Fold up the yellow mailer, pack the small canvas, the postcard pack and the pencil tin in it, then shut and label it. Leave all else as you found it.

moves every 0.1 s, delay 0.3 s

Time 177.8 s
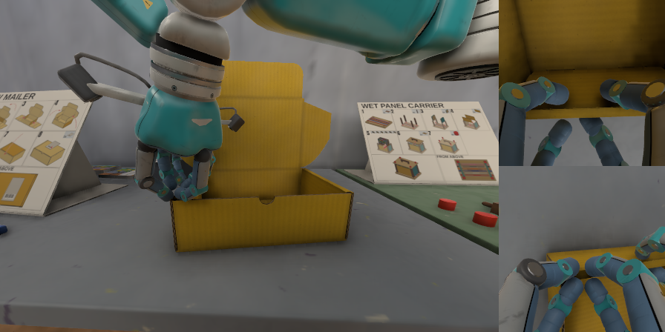C512 R477517305470589535560489579012t500488623i513500623m500513623r492500619e563471303 L472519326499600501577501436036t500528622i523500621m500479620r493500622e427428287 E500512

L497508501t500502501i504500502m500495502r480500502
L500509501i504500502m500496502r483500502
L501507501
L500507501t500502501
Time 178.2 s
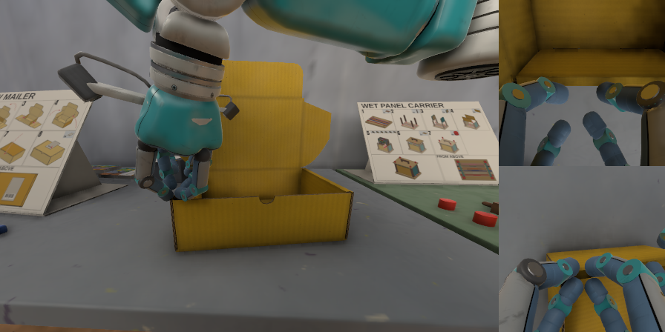C512 R477517305470589535560489579012t500488623i513500623m500513623r492500619e563471303 L469515327493600500578505438036t500526622i524500622m500476621r486500622e426425285 E500512

L500508501i503500501
Li504500501
R501512501t500495500i504500500m500504500r449500508 Lt500504502
R499508501t500492500i507500500m500507500r446500507 Li505500502
R498504501r446500506 L499507501t500505503i506500502
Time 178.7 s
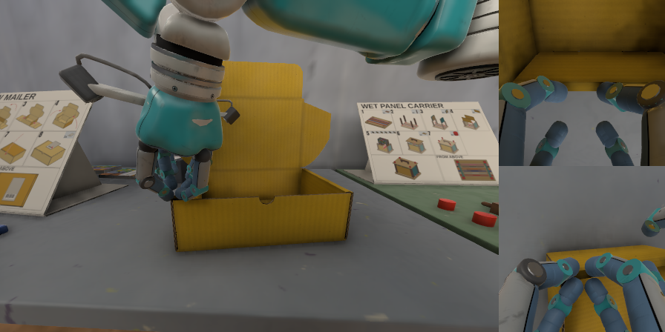C512 R477517305470589535560489579012t500488623i513500623m500513623r492500619e563472303 L469516327494600500578505438039t500525622i525500622m500473623r473500623e426426286 E500512

R497500500 L499506501t500506503
R498497498t500499500 L499505501i507500503
R498495498 L499504500t500507503
R499492499t500498500i502500500m500502500r463500501 L499503500i507500503
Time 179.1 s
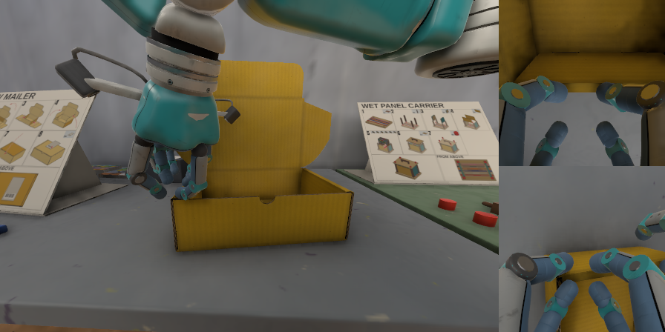C512 R476515306470589535561489579025t500481623i519500623m500518623r484500621e563471303 L470516327494600500578504438039t500525622i525500622m500473623r473500623e426426286 E500512

R503490499500500499500r470500500 L500499500
R508489499r479500499 L500495499t500506502
R520491501r505500500 L500490499t500504501
R533493502r529500499e533496501 L500485499500500501500t500498499i499500499m500499500
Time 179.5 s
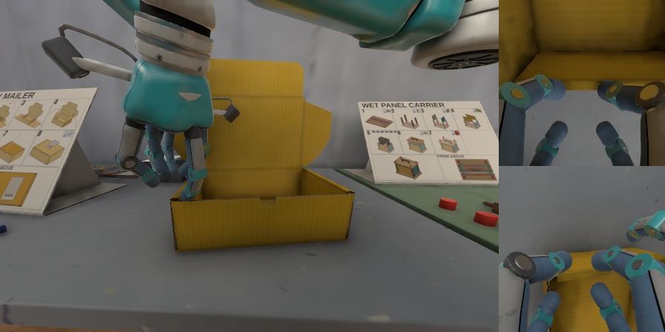C512 R475511305471589534560489579028t500479623i520500623m500520623r457500627e561468302 L469516327494600500578505438041t500527623i527500623m500473623r473500623e426426286 E500512

R544494504r532500498e544496499 L500484499t500496498i496500498
R549494505499500499500r524500497 L499486498
R543496505493499494500r513500497 L496489488501500498500
R534496506487499489500 L491490477501499495500t500504500i503500500m500496500r495500500
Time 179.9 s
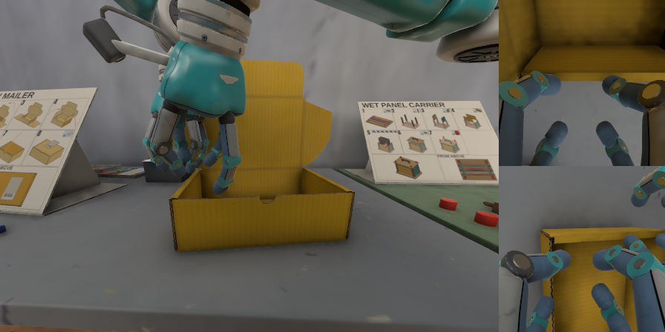C512 R486508306472589535560488579030t500478623i521500623m500521623r460500627e569466302 L469511326493600500578505438045t500531624i531500624m500473623r473500623e426425284 E500512

R528496506483498485500 L478488470501495495500t500512500i512500500m500487500r487500500e471483477
R527496505481498483500t500496500i504500500m500504500r497500500 L467485467500491496500t500520500i520500500m500479500r479500500e459486472
R531495503485499486500t500490500i510500500m500510500r490500500 L459483468500488498500t500524500i525500500m500474500r475500500e446496471
R535494500490500491500m500510500 L453483470500486500500t500526500i528500500m500472500r472500500e440506471
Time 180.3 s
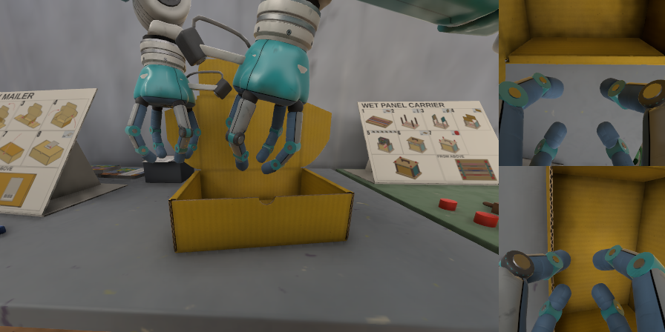C512 R505507308482596522558493581030t500478623i521500623m500521623r478500623e585465301 L466507320497600501579502439047t500530623i530500623m500471623r470500623e420421280 E500512

R546493495495501496500 L451483471500485500500t500525499i527500499m500473499r473500499e440513468
R556491490498502499500r497500500 L452483471500485500500t500516500m500482499e442520465
R561490488500502499500 L454483472500486501500t500508499e449523463
R562490489500502499500 L458485475500487501500t500503500e458524464
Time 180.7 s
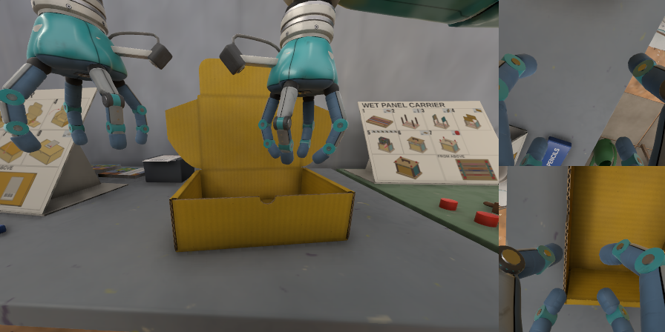C512 R520505309499600502556499583047t500469623i529500623m500530623r470500623e589463299 L448500306500600501590500456106t500560624i559500624m500441624r441500624e398418267 E500512

R560490489500502500500 L467488481500490500500e469522472
R555491490500502500500 L477491487500493500500e480516480
R543493492500502500500 L488495493499496501500e491508491
R530495494
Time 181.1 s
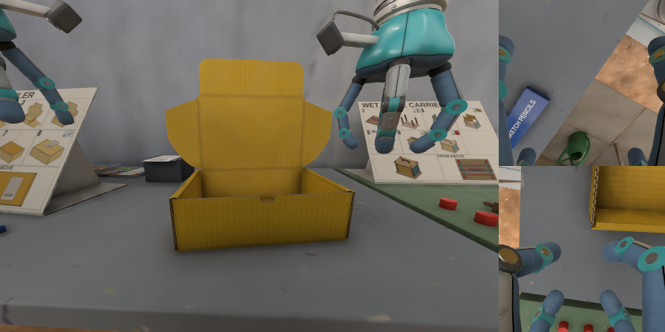C512 R547501304499600501559499581050t500468623i531500623m500532623r468500623e613462289 L428493295500600501597500475126t500573623i573500623m500427623r427500623e375427250 E500512

R516497497
R505498499
hold
hold
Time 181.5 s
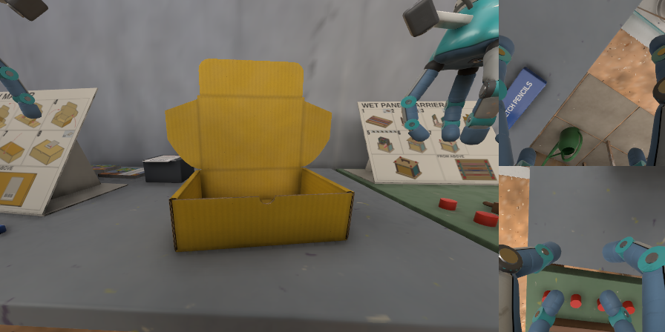C512 R564499301499600502561499580050t500468623i531500623m500532623r468500623e629460274 L424492292500600500598500479126t500573623i573500623m500427623r427500623e370432245 E500512

hold
hold
R500497499 L500497499
R500492499e499496501 L500493499e496503503
R500486499e499490501 L500486499e494501505
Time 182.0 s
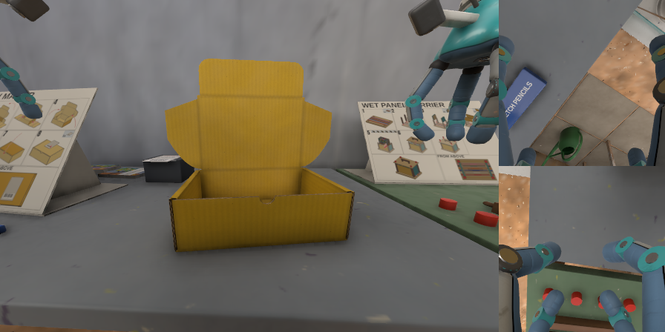C512 R564499301499600501560499580050t500468623i531500623m500532623r468500623e630460273 L424492292500600500598500479126t500573623i573500623m500427623r427500623e370432245 E500512

R499481499e498485501 L500481499e494495504
R500476499e498483501 L500476499501500500500e496492503
R500475500e498483501 L500475499e496491503
R500476500e498482500 L500476499e497488503
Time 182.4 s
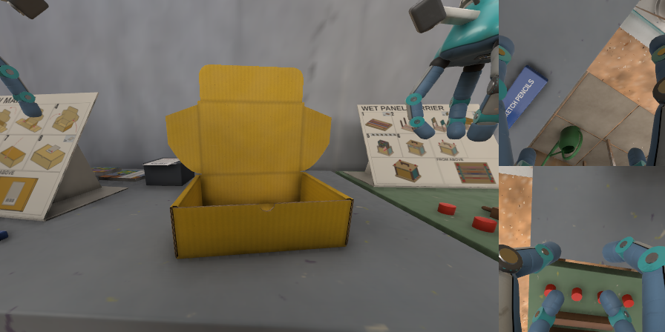C512 R564498301499600501561499580050t500468623i531500623m500532623r468500623e629462273 L424492292500600500598501479126t500573623i573500623m500427623r427500623e369436246 E500512

R500478499e499481499 L500478499e499485503
R500479499e499481499 L501479499e499485502
R500481499e499483500 L501481499e499486502
R500481499e499483500 L500481500e499487502
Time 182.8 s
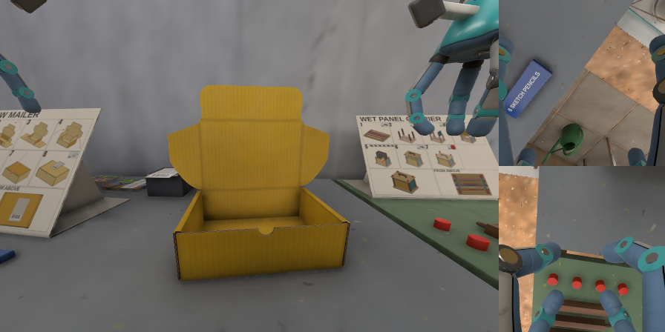C512 R564497301499600501561499580050t500468623i531500623m500532623r468500623e629463273 L424490292499600501598501479126t500573623i573500623m500427623r427500623e367441248 E500512

R500481500e499483500 L500481500e498487502
R500480499e499483500 L500480499e498487502
R500480499e499482500 L500480499e499487502
R500481499e499483500 L500481500e499488502
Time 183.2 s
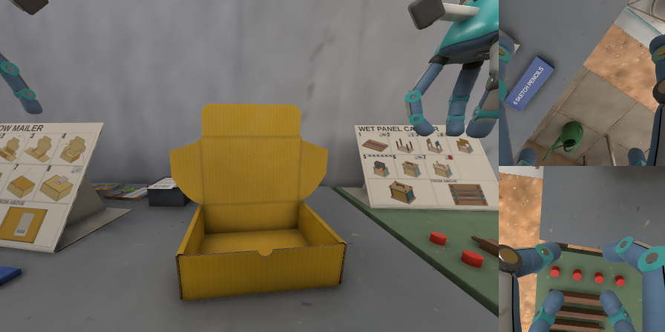C512 R564497302499600501560499580050t500468623i531500623m500532623r468500623e628463273 L424491292499600501598501479126t500573623i573500623m500427623r427500623e366443249 E500512

R500481500e499485500 L500482500500500499500e499489503
R500481500e499484500 L500481499e498489503
R500480499e499482500 L500479499e499488504
R500481499e499483500 L500482499e499490505
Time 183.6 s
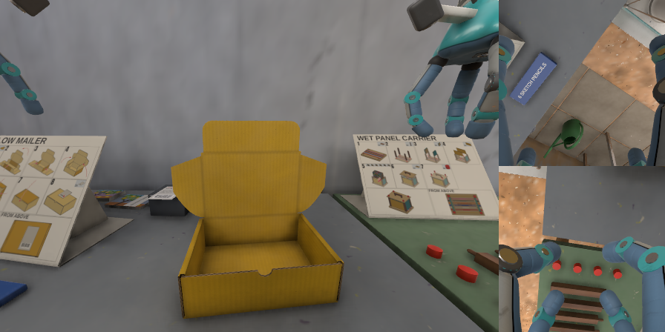C512 R564497302499600501561499580050t500468623i531500623m500532623r468500623e628464273 L424491293499600501598501479126t500573623i573500623m500427623r427500623e366446250 E500512

R500486499e500487500 L500487499e498493505
L500493499e499500505
Le500505504
hold
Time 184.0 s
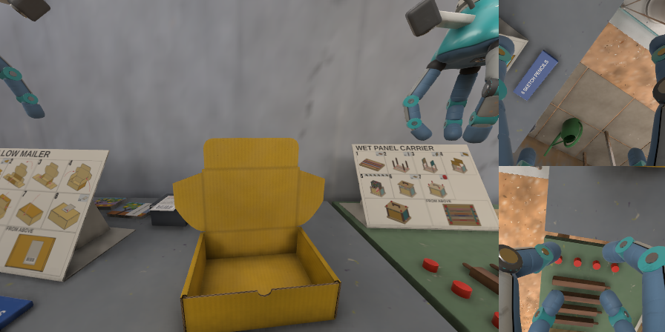C512 R564499302499600502561499580050t500468623i531500623m500532623r468500623e628466273 L424493293500600501598500479126t500573623i573500623m500427623r427500623e365450252 E500512

L500498500
L500498499500500500500
hold
B500500498
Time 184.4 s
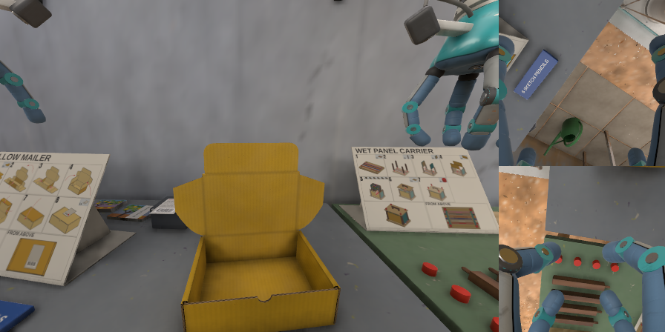C512 R564500302499600501560499580050t500468623i531500623m500532623r468500623e628466273 L424494293500600501598500479126t500573623i573500623m500427623r427500623e365453253 E500512

B500500493
B500500485
R500498499 B501500478
R501498498500501500500 L501498499 B501499472
B500498466
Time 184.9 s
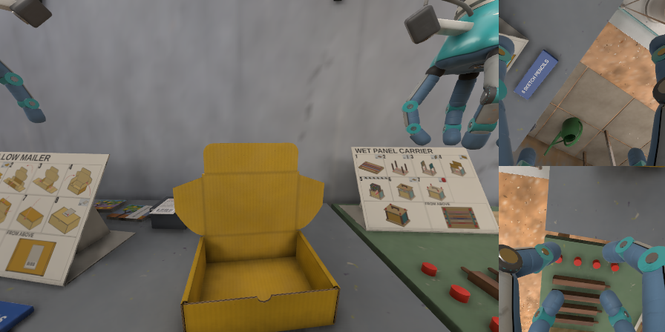C512 R564500302499600501561499580050t500468623i531500623m500532623r468500623e628466273 L424494293500600501598500479126t500573623i573500623m500427623r427500623e365453253 E500512

B500497460
B501496455
B501495451
R501499500 B501493446
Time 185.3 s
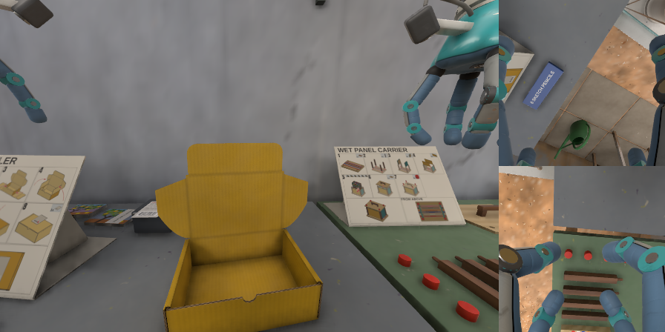C512 R564500302499600501561499579050t500468623i531500623m500532623r468500623e628466273 L424493293500600501598500479126t500573623i573500623m500427623r427500623e365453253 E500512

B501492441
L501499500 B501490437
B502488434
B503486430
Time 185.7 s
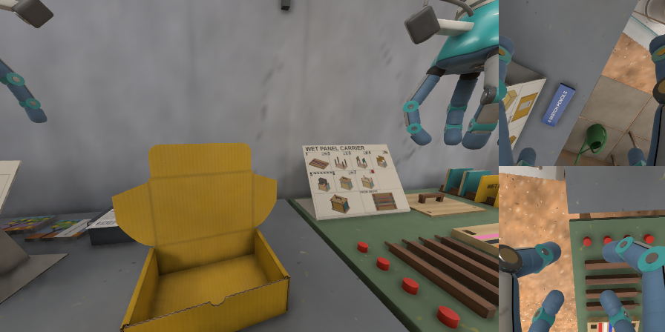C512 R564500302499600501561499579050t500468623i531500623m500532623r468500623e628466273 L424493293500600501598500479126t500573623i573500623m500427623r427500623e365453253 E500512

B503484428
B503482426
B504479424
R501499500 B505477423
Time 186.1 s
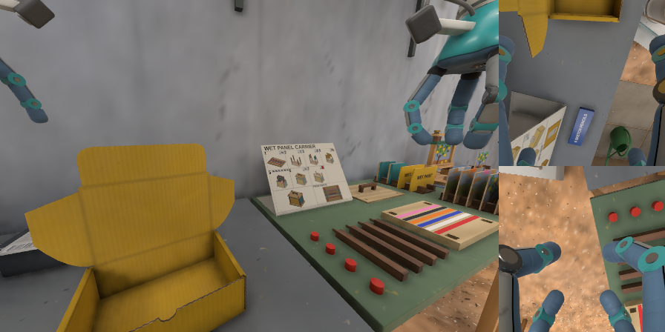C512 R564500302499600501561499579050t500468623i531500623m500532623r468500623e630466269 L424493293500600501598500479126t500573623i573500623m500427623r427500623e366453258 E500512

L501499501 B506475425
B506473428
B505470434
B505467437
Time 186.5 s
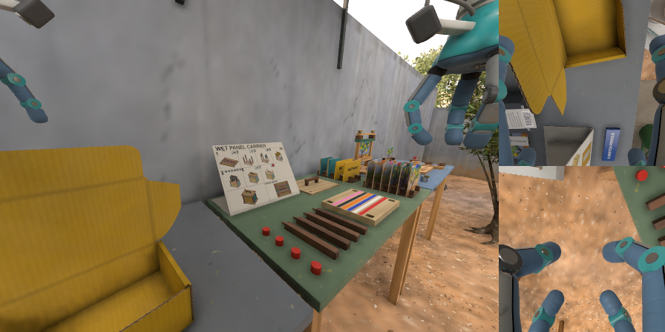C512 R565500302499600501561499579050t500468623i531500623m500532623r468500623e628466273 L424493293500600501598500479126t500573623i573500623m500427623r427500623e365453254 E500512

B504465434
B504462438
B504460440
B504458444
